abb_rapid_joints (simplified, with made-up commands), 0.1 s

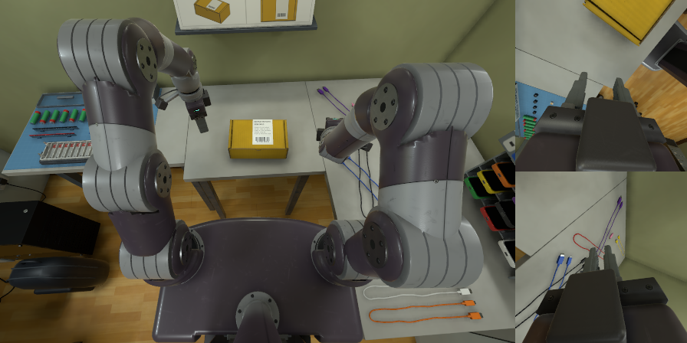R joints -1 -6 51 119 27 -37 -112, 457 -244 959, 74 -26 -62, 65 1 76, 14. L joints 0 30 7 98 0 45 -70, 482 189 960, 1 0 -100, -94 -34 -1, 50. Torso joints 680. Base. Head 0 63. Camera 5 0 1536, 45 0 -89, 0 -100 0
T_ROB_R: MoveAbsJ [-0.8,-5.6,50.7,118.6,26.9,-36.6,-112.0], v10, fine, tool0;
T_ROB_R: g_MoveTo 14.2;
T_ROB_L: MoveAbsJ [0.0,29.9,6.5,97.9,-0.1,45.3,-69.9], v10, fine, tool0;
T_ROB_L: g_MoveTo 49.9;
Set_torso [680.5];
Set_base [0.0,0.0,0.0];
Set_head [0.1,63.0];

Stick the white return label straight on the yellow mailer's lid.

Stop;
